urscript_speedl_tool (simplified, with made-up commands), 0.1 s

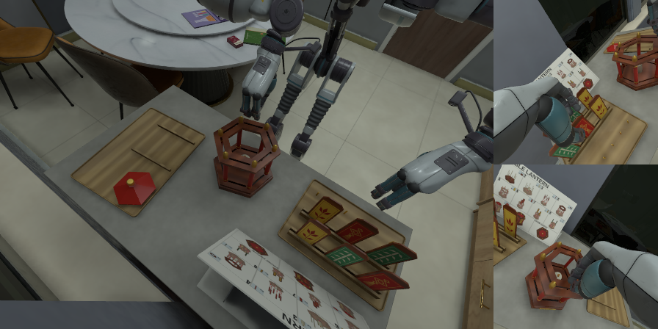R 70 480 488, -1 100 0, -58 -1 -81, 0, tips 22 53 153, 34 64 155, 9 63 154. L 386 449 222, -1 100 0, 86 0 51, 40, tips 22 -28 153, 34 -88 155, 9 -88 154. Base. Camera 704, 8 85 53, 100 -9 0

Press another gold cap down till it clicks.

right: speedl(in_tool([0.109, -0.039, 0.012, 0.00, 0.00, 0.00]), a=5)
right: rq_move(255)
right: set_thumb([-0.009, -0.005, 0.002])
right: set_index([0.000, 0.000, 0.000])
right: set_middle([0.000, 0.000, 0.000])
left: speedl(in_tool([0.000, 0.000, 0.000, 0.00, 0.00, 0.00]), a=5)
left: rq_move(169)
left: set_thumb([0.000, 0.000, 0.000])
left: set_index([0.000, 0.000, 0.000])
left: set_middle([0.000, 0.000, 0.000])
set_base([0.000, 0.000, 0.00])
